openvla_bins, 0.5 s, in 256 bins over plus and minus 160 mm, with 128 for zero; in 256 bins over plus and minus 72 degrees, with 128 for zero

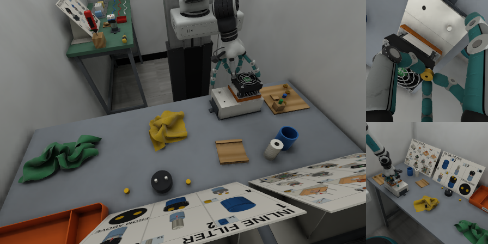R 215 -197 713, 30 73 62, 18 -68 71, 21, tips 0 -18 131, 89 -29 145, 10 15 131, -11 15 132, -89 -29 145. Base. Camera 578, -6 -64 -76

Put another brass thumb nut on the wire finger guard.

123 81 79 117 95 102 48 128 125 129 143 124 118 130 131 129 127 130 129 113 123 118 128 128 128
